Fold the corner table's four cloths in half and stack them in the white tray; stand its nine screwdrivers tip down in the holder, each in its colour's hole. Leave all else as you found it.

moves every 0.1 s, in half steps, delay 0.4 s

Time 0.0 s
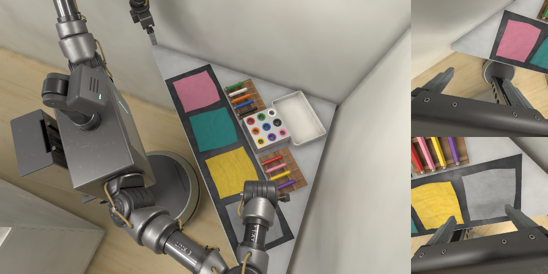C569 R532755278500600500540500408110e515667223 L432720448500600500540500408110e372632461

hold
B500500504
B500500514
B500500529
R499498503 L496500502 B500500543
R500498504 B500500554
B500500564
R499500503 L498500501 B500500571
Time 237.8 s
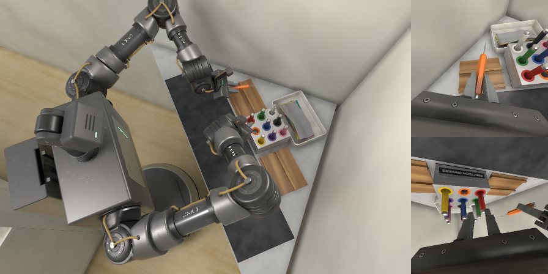C569 R530746359547571553425500566025e524663276 L521752400566571525510525404016e457675434

R515484459500502500500 L497468490524528508500
R513486460 L497472490522528509500
R514486461500502500500 L499472489522528509500
R514486461500502500500 L498474487524526508500
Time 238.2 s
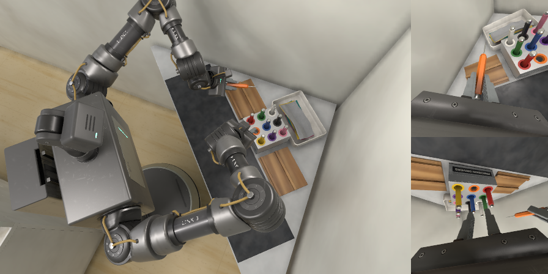C569 R532742351547571553426500567025e524659268 L518744399566571525489542410016e455663431

R516486461500502500500 L501474484524528508500
R517486458500502500500 L503476483524528508500
R515488459 L503476483524528508500
R516488461500502500500 L501478484524528508500
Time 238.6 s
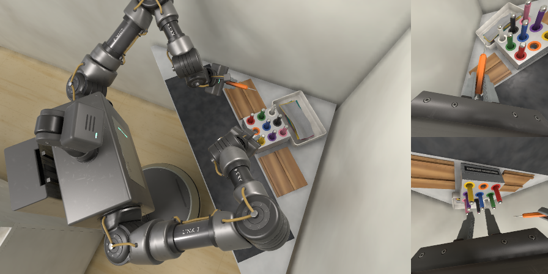C569 R535739342548571552426500568025e525657258 L518737397566571523468555423016e453658430

R516488461500504500500e494492456 L503480483524528508500
R518486460 L504480482523528506500
R516488461 L504482482523528506500
R515488459500502500500 L504484480524528508500e500482487
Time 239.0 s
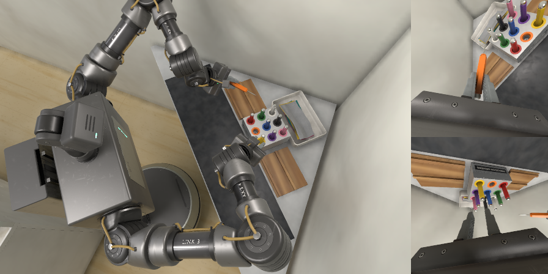C569 R539736334549571552427500569025e526657247 L518732393567571522451565442016e452654427

R517488458 L505484479524528508500e501480484
R518488460500502500500 L505486479523528506500e500484487
R516490461498502501500 L506488481523528506500
R516490461498504501500 L506488481523528506500
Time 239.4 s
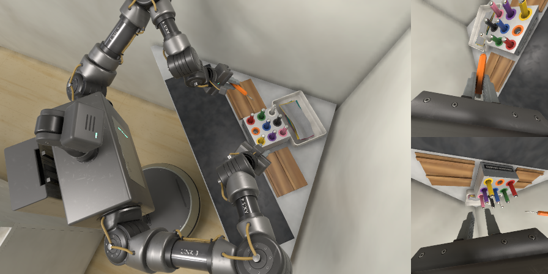C569 R542733325549571551428500570025e525656237 L519728390568571521437570466016e452651425

R517490462 L506488481523528506500
R515492468 L507492479523530506500
R511494477 L507494479523528506500
R505496488 L508496480525528505500
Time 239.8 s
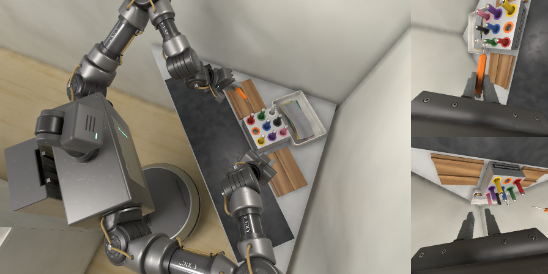C569 R546731317550571550429500571025e523657226 L520725385568571519429570492016e453648422

L510496479525528505500
L512498478523528506500
L511498477523528506500
L512498476525528505500
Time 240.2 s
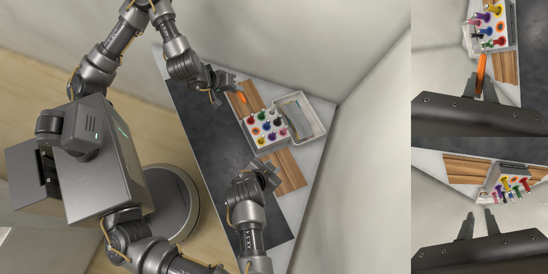C569 R549729310551571549430500572025e521658218 L522724381568571517427566519016e454646419

L513498473525528505500e512492474
L515498472524528504500e512492474
L516498474522528504500e511494477
L515500472525528505500e513498478
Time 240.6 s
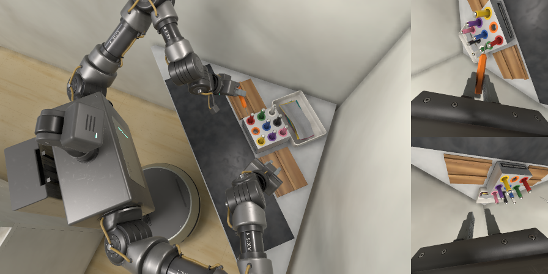C569 R549729310551571549430500572025e521658218 L524723376569571516431557545016e456646415

L517498471525528505500e512500476
L519498470524528504500e512500476
L520498472524528504500e511498477
L520500472524528504500
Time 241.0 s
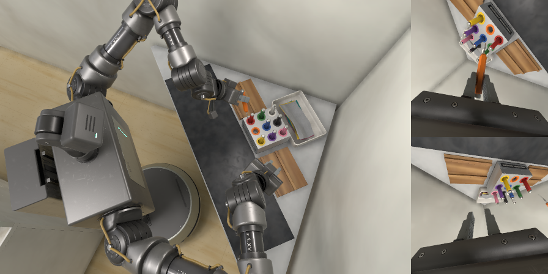C569 R549729309551571549431500572025e521658218 L527723371569571514441544568016e459644410

L520500472524528504500e516510483
R500500500 L520500474524528504500
L524504477524528504500
L529522481524528504500
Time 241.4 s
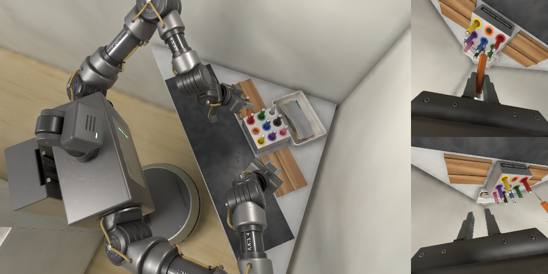C569 R549729309551571549430500572025e521658218 L531722365570571513456528585016e461644405

L533542486522524504500
L529560495514514502500
L521570498506506499500
L512562501
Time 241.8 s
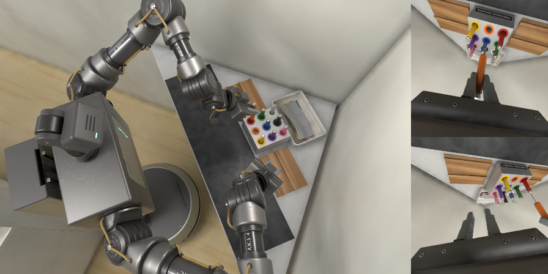C569 R549729309551571549430500572025e521658218 L536723360570570511474511596016e464646401

L504546503500502500500
L500522500
L498506501
hold
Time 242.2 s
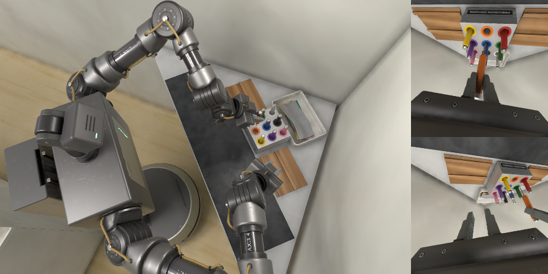C569 R549729309551571549431500572025e521658218 L542734358570570511485499599016e471654398

hold
L500510500
L500520500
L499534498
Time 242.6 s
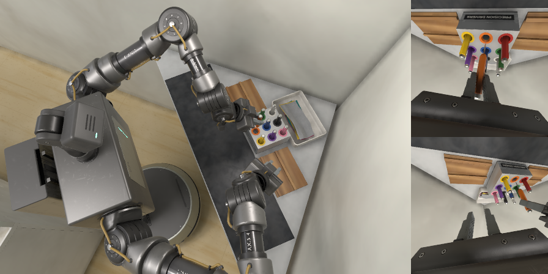C569 R549729309551571549430500572025e521658218 L542741358570570511486499599016e473659398

L499544498e513526494
L500544500e513526494
L498540501e510526497
L498536501
